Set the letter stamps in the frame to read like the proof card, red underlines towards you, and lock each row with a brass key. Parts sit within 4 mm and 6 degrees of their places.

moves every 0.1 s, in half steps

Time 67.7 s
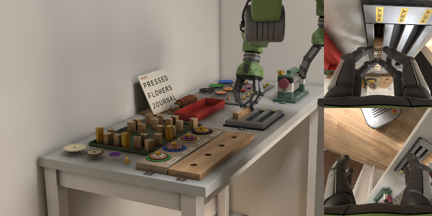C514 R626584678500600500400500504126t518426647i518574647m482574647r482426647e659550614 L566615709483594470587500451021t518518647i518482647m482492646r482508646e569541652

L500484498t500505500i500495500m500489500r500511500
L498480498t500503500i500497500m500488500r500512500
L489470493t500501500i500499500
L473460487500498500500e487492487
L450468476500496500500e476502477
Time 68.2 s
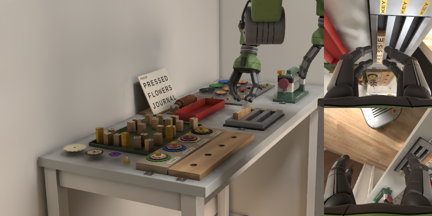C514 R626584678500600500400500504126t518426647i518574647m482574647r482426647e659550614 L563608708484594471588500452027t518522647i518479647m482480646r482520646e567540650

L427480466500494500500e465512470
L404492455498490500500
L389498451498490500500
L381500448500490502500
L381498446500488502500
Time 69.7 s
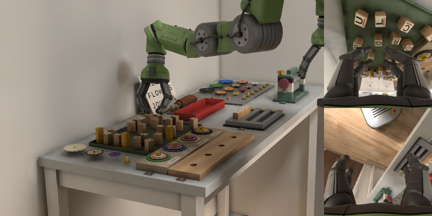C514 R625584678500600500400500504126t518426647i518574647m482574647r482426647e659550614 L486610676492594467597500475027t518521647i518479647m482480646r482520646e534548632

hold
hold
hold
hold
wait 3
L504498498
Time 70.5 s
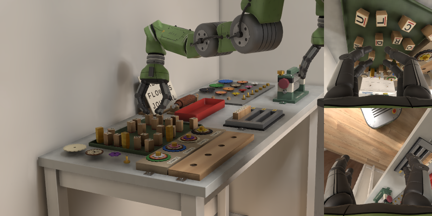C514 R625584678500600500400500504126t518426647i518574647m482574647r482426647e659550614 L486610676491594467597500475027t518521647i518479647m482480646r482520646e534549632

hold
hold
hold
L502510500
L504520500
L504526498
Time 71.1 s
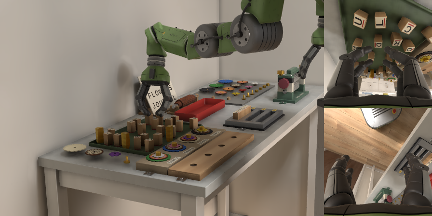C514 R625584678500600500400500504126t518426647i518574647m482574647r482426647e659550614 L487612676491594467597500475027t518521647i518479647m482480646r482520646e534550632

L502522498t500496500i500503500m500502501r500498501
L502516498t500494500i500506500m500504501r500496501
Lt500494500m500505500r500495500
L502502498t500494500i500506500m500506500r500494500
Lt500499500i500501500m500506500r500494500
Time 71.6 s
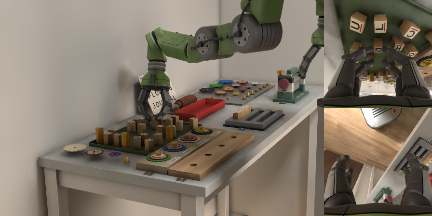C514 R625584678500600500400500504126t518426647i518574647m482574647r482426647e659550614 L487616676491594467597500475017t518516647i518483647m482484647r482516647e534551632

Lt500500499m500506500r500494500
Li500501499m500506500r500494500
Lm500506499r500494499
Lm500506500r500494500
Lt500497499i500505498m500503498r500497498
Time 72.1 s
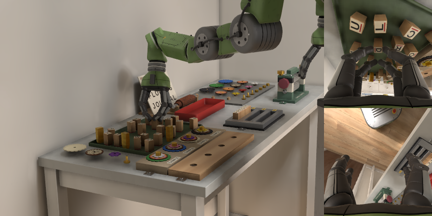C514 R625584678500600500400500504126t518426647i518574647m482574647r482426647e659550614 L487616676491594467597500475019t518517647i518483647m482493647r482507647e534551632

Lt500493498i500510496m500507496r500493496
L502496498t500490497i500515495m500511494r500488494
L500492498m500511495
L500484498t500491496m500511495r500489495
L502464498i500514495
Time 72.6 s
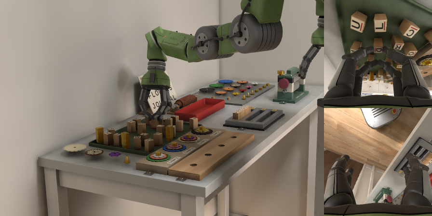C514 R625584678500600500400500504126t518426647i518574647m482574647r482426647e659550614 L487615676491594467597500475016t518515647i518484647m482494645r482505646e534550632

L504446500500504500500e504484498
L511438505500514500500e510486497
L523442511500528500500
L540460521500548500500
L553480528500568500500
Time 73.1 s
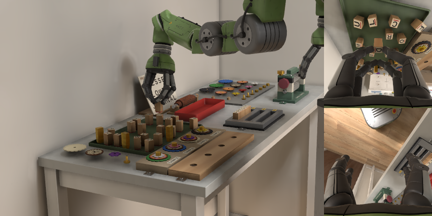C514 R625584678500600500400500504126t518426647i518574647m482574647r482426647e659549614 L490602678486594469592500461015t518515646i518484647m482494645r482505646e539548630

L566492536498582500500
L574496541498590500500
L577500545500594500500e547548477
L577500545500596500500
L579500545500596500500
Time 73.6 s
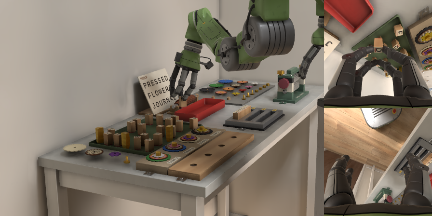C514 R626584678500600500400500504126t518426647i518574647m482574647r482426647e659550614 L510601690467594491528500404015t518515646i518484647m482494645r482505646e551559624

L579498545500596498500
L581500545500596498500
L583500546500596500500
L586500544500598500500
L588498544500598500500
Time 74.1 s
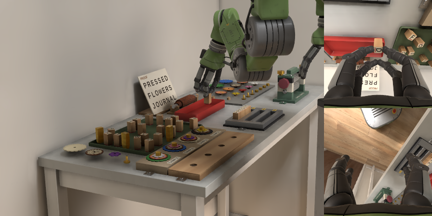C514 R626584678500600500400500504126t518426647i518574647m482574647r482426647e659550614 L532601703472594519445500417015t518515646i518484647m482494645r482505646e558566619

L588498542500596498500
L588500542500596498500
L588500542500598500500
L590504538500598500500
L587508536500594498500
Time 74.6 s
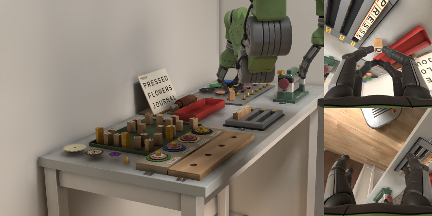C514 R626584678500600500400500504126t518426647i518574647m482574647r482426647e659550614 L553601714493594533402499481015t518515646i518484647m482494645r482505646e561567621

L581514531500588498500
L566518524500572500500
L550518518502554498500
L531512510502534498500
L516506504500518500500
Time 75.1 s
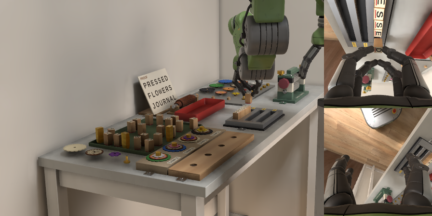C514 R626584678500600500400500504126t518426647i518574647m482574647r482426647e659550614 L572605721516594530411500546015t518515646i518484647m482494645r482505646e562566627

hold
L500500498
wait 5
L498498498
hold
hold
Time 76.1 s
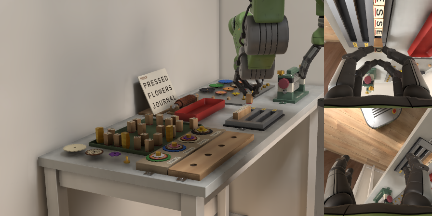C514 R626584678500600500400500504126t518426647i518574647m482574647r482426647e659550614 L573606721516594529413500549015t518515646i518484647m482494645r482505646e562566628

hold
L502500500500502500500
L502502502
L502506500
L500512498
L500520498
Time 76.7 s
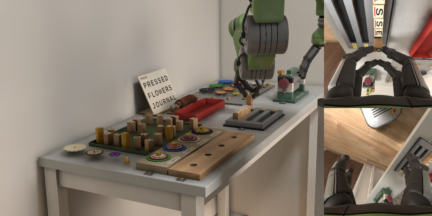C514 R626584678500600500400500504126t518426647i518574647m482574647r482426647e659550614 L573608722517594529413500550015t518515646i518484647m482494645r482505646e562566628

L500526498
L500528498
L500524498
L498518496
L499514494
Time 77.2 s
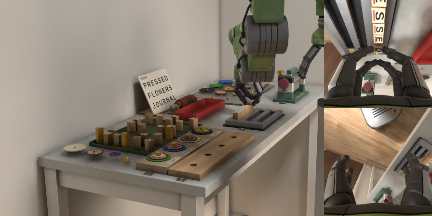C514 R626584678500600500400500504126t518426647i518574647m482574647r482426647e659550614 L573614721517594529413500550015t518515646i518484647m482494645r482505646e562568627

L497508494
L498504496
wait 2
L500498498
hold
Lt500493497i500511496m500508496r500492496
L500500498t500498499i500504499m500503499r500497499
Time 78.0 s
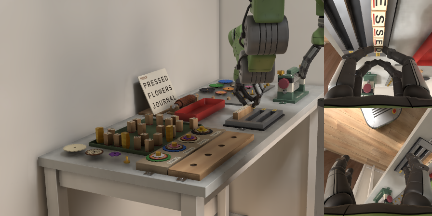C514 R626584678500600500400500504126t518426647i518574647m482574647r482426647e659550614 L573615721517594529413500549016t518516646i518484647m482494646r482506646e562568627

L500502498t500501500i500499500m500499500r500501500
Lt500501500m500499500r500501500
L500498498t500501500i500498500m500498500r500502500
L500492498t500502500i500498500m500498500r500502500
L500486498t500506500i500494500m500493500r500507500
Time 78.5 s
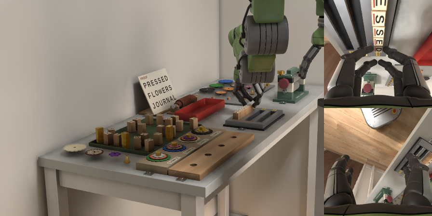C514 R626584678500600500400500504126t518426647i518574647m482574647r482426647e659550614 L573615721517594529413500550022t518519646i518481647m482491646r482508646e562568627

L498482498t500505500i500496499m500489500r500512500
L496480496t500502500i500498500m500490501
L487470488500504500500t500499500m500493501r500507501
L474462477500506500500i500501500
L452468458500510500500r500502501
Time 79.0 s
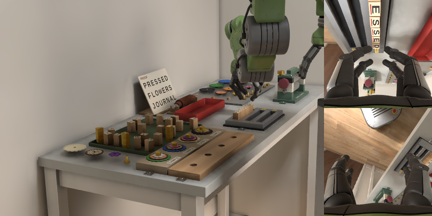C514 R626584678500600500400500504126t518426647i518574647m482574647r482426647e659550614 L569608718517594529415500552027t518521646i518479647m482480647r482520647e561567626

L430482442500514500500r500501500e476516463
L410494425500518500500
L401500416500520500500
L395502412498522500500
L393504409498522500500
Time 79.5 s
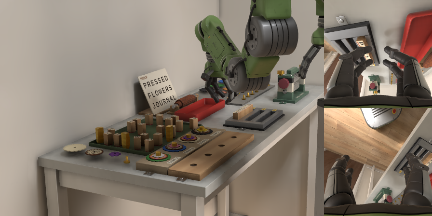C514 R625584678500600500400500504126t518426647i518574647m482574647r482426647e659550614 L544606698522594526425500566027t518521646i518479647m482480647r482521647e555571613

L395506414500522500500
L403510419500520500500
L421514433498516502500
L441514449498512502500
L463508470498508502500
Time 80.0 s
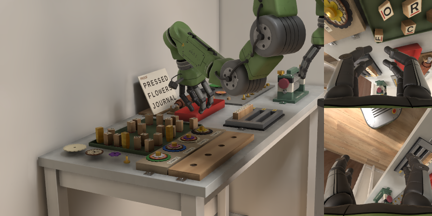C514 R625584678500600500400500504126t518426647i518574647m482574647r482426647e658550614 L523609681526594522435500576027t518521646i518479647m482480647r482521647e550571606

L482504484
L495502493500502500500
L500500496
hold
hold
hold
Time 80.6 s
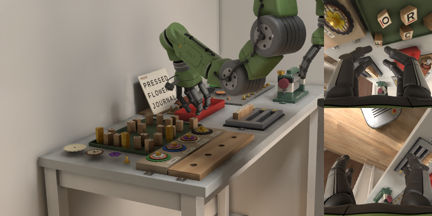C514 R625584678500600500400500504126t518426647i518574647m482574647r482426647e659550614 L522610679527594522436500577027t518521646i518479647m482480647r482521647e549571606

L502510500
L502520500
L502526498
L502522498t500498500i500503500m500503500r500497500
L502516498t500495500i500505500m500505500r500495500
